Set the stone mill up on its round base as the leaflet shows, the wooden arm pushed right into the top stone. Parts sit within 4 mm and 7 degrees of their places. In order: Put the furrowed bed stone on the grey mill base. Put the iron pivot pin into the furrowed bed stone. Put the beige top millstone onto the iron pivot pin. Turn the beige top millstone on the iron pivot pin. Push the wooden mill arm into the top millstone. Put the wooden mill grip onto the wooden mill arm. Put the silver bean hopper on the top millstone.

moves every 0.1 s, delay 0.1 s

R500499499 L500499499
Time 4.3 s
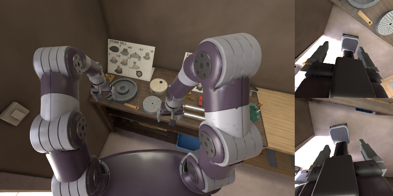C555 R527662330500600500600500505094e534541301 L438666365500600500600500505094e443558317

B503502498
B509506493
R500500500 B518512487
B528518480
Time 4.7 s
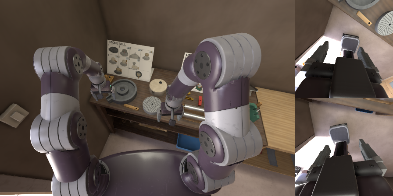C555 R526662331500600500600500505094e533541303 L438665366500600500600500505094e442558319

B537524474
B544528469
B549532465
B554534462
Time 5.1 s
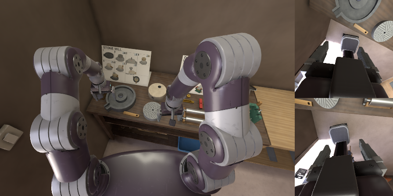C555 R527662330500600500600500505094e534541301 L438666366500600500600500505094e443558318

B557535460
B557536459
B556536460
B554534462
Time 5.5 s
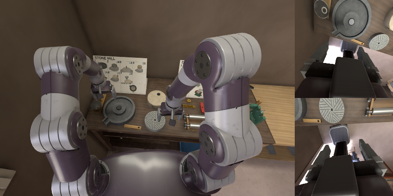C555 R527662330500600500600500505094e535541298 L438666365500600500600500505094e444558314

B550531465
B544528469
B537524473
B529519479
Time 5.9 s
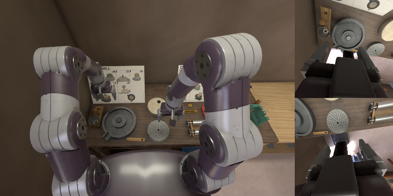C555 R527662329500600500600500505094e535541299 L439666364500600500600500505094e444558316

B520513486
B510507493
hold
hold
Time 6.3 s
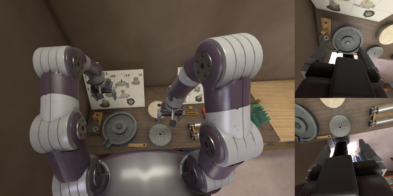C555 R527662329500600500600500505094e535541299 L439666364500600499600500505094e444558315

hold
hold
hold
hold
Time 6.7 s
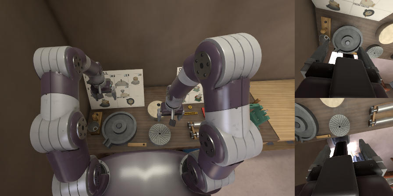C555 R527662330500600500600500505094e534541301 L438666365500600500600500505094e442558318

hold
hold
R502504497500497500500 L509504496500508500500
R503511496500494500500 L517511494500516500500
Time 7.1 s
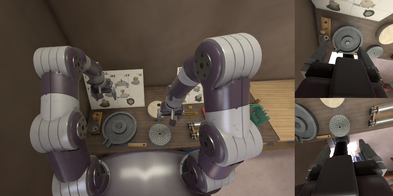C555 R527663330500600500600500506094e534542302 L440667365500600500600500500094e443558318

R505519496500491500500 L526518491500524500500
R506523495500488500500 L532522489500530500500
R507526493500486500500 L535524488500534500500
R507527492501485500500 L535524487500534500500
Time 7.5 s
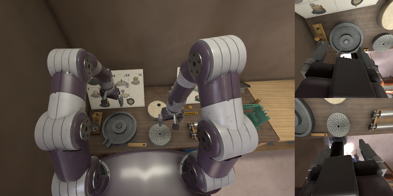C555 R529673328500600499597500523094e533548309 L452676361499600499591500459094e450562320

R507527492501485501500 L535524486501534499500
R507526493501485500500 L535524486501534499500
R507526493500486500500 L535524487500534499500
R506527493500486500500 L535524488500534500500
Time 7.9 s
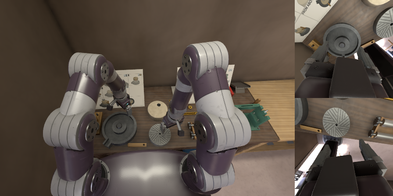C555 R532685325500600499590500544094e533557318 L467687355500600500560500420094e460568322

R506527493501486500500 L535524488500534499500
R507527493501485500500 L535524487500533499500
R507527492501485500500 L535524488501533499500
R506526493501486500500 L535524488501534499500
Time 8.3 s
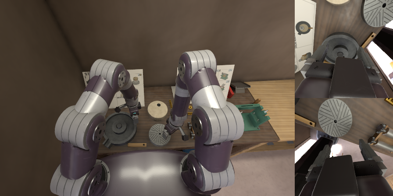C555 R534696322500600500580500561094e533566324 L479696350499600499520500402094e469574323

R506526493500486500500 L535524487500534499500
R506526492500486500500 L535524487500533499500
R505523493501487500500 L533523488500532499500
R504519494501489500500 L530520489501529499500
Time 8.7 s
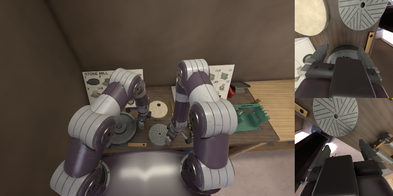C555 R537707319499600500565501576094e535579331 L494707345500600500471499404094e480583323

R503514496500493500500 L523515492501522499500
R502509497500495499500 L515510494500515499500
R501504498 L507505497500508499500
hold
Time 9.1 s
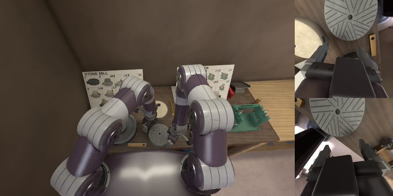C555 R538713318500600500556500583094e536587333 L503713342500600500443500418094e488591321

hold
R499499499
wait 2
R499499499
L499498498
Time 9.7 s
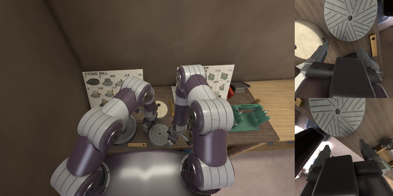C555 R538713318500600500557500582094e536587333 L503713342501600500443500418094e488591321

R499498498
hold
R499499499
hold
R499503500 L499503499
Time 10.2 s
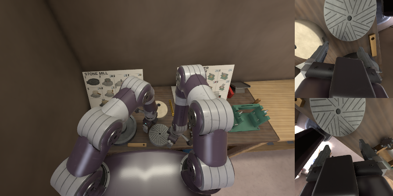C555 R538713318500600500557500582094e536587333 L503713342501600500443500418094e488590321

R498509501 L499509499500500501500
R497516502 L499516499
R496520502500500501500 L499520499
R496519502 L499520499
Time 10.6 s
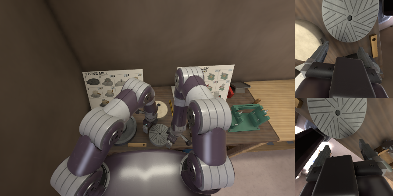C555 R537718319500600500557500582094e535594335 L503718342499600500443499418094e489596322

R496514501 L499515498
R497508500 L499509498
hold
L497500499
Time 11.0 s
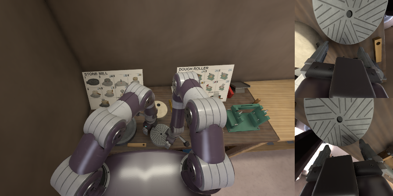C555 R536724320500600500558500581094e533598335 L502724342499600500443499418094e488601323

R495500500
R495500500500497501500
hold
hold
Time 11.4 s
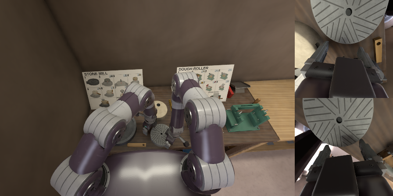C555 R536724320501600500559499581094e533598335 L502724342499600500443500418094e488600323

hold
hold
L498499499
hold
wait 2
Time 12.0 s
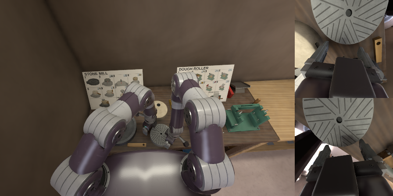C555 R536724320500600500558500581094e533598335 L502724342500600500443500418094e489600323

hold
R501494498 L496494501
R503488496 L494487503
R503480496 L497479502
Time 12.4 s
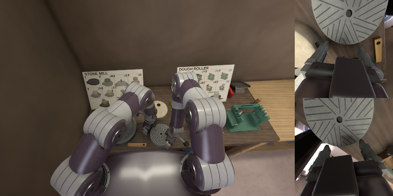C555 R536723320500600500557500582094e534597335 L502723342500600500443500418094e488600323

R503475497 L502474499
R504477498 L506477499
R504484498 L508484499
R503491498 L506492500
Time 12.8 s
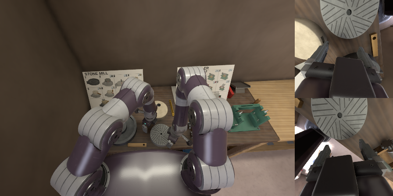C555 R539713319499600500557500582094e538587333 L503713343500600500443500418094e489590321

hold
hold
hold
hold
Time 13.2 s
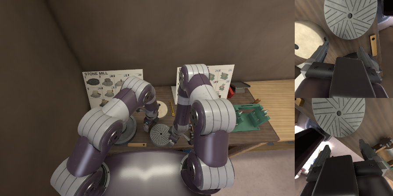C555 R539712318499600500557500582094e538586333 L504712343500600500443500418094e489590320

R499499499
L500499498
hold
hold
hold
